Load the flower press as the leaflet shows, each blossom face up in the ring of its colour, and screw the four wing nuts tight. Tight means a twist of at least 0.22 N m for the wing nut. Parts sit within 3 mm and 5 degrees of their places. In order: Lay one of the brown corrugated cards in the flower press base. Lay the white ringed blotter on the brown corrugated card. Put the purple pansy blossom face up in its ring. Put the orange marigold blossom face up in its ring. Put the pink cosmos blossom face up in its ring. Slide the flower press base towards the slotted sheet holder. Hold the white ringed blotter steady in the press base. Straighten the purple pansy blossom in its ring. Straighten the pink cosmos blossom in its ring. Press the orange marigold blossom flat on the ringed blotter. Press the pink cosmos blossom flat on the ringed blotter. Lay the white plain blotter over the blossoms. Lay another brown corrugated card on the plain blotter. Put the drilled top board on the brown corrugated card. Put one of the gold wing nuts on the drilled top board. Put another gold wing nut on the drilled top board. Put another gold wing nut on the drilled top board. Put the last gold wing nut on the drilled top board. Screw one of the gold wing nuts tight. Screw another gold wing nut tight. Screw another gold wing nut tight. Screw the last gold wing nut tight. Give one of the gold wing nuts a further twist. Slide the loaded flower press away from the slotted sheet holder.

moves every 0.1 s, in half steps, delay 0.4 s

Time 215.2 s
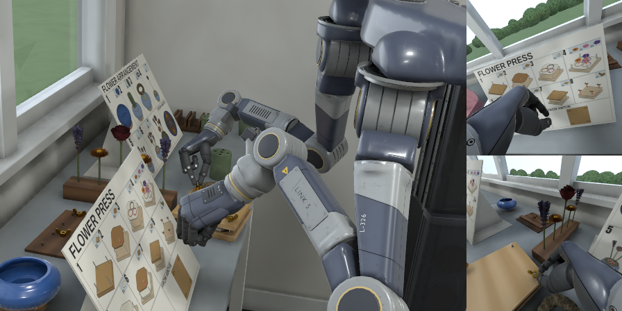C521 R491665620513583445403500477000t515537624i517552626m506545563r489543556l478541551e569633610 L497638496495597525598500519000t514462625i516445626m506457574r490460566l478461560e557621422

Rt500496500i499513498m500499504r500499505l500499504
Ri499505500m500498505r500499503l501499503
Ri500499501m500499504r500501504l501499504
Rm500499504l501499504
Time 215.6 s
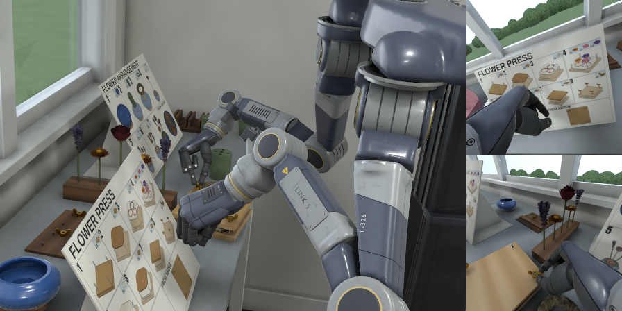C521 R491665620513583445403500477002t515533624i516555627m506545563r490543556l478541551e569633610 L497638496495597525598500519000t514462625i516445626m506457574r490460566l478461560e557621422

Ri500498500r500501503
Rm500500502r500500502
Rl500500501
R502492500m500501502r500499501
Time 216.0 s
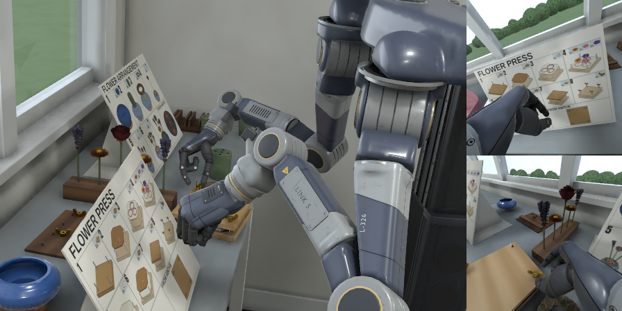C521 R491665620513583445403500477011t515528624i515567625m507543570r490541561l479539556e569633610 L497638496495597525598500519000t514462625i516445626m506457574r490460566l478461560e557621422

R502482500r500499501
R500464500502502502500
R498444500504506501500
R494428501506514501500r500500501
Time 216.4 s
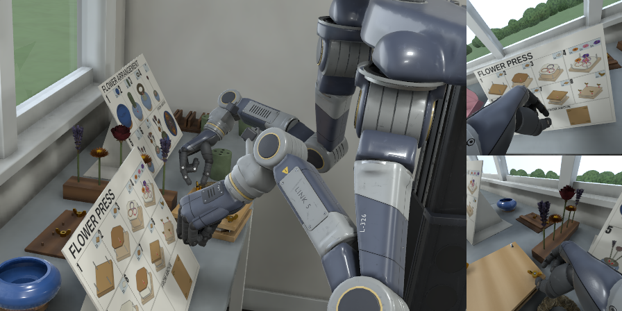C521 R491665620513583445403500477011t515528624i515566625m507543573r490541565l479539559e569633610 L497638496495597525598500519000t514462625i516445626m506457574r490460566l478461560e557621422

R488416502510522498500
R484418503512530498500
R480428502514534497500e502494512
R478436502511534496500
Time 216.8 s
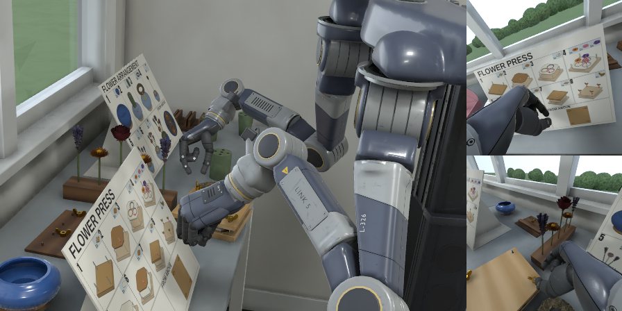C521 R491656621511584447402500480011t515528624i515566625m507543574r490540566l479539559e569633611 L497638496495597525598500519000t514462625i516445626m506457574r490460566l478461560e557621422

R474440503511536494500
R467440500509536494500
R459436497509536492500
R448436491511536492500
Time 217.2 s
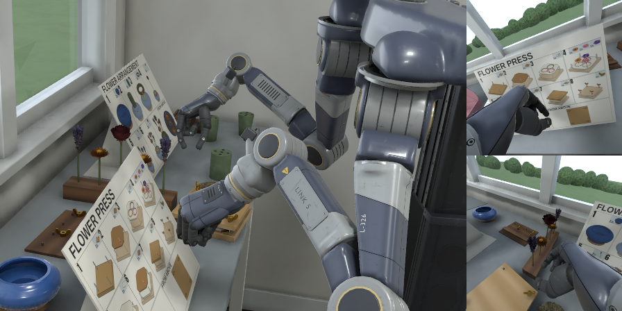C521 R486640621501589454400503503011t515528624i515566625m507543574r490540566l479539559e570632612 L497638496495597525598500519000t514462625i516445626m506457574r490460566l478461560e557621422

R436436481511536494500
R426442471509536494500
R420454462509536494500e413446536
R418468454511536496500
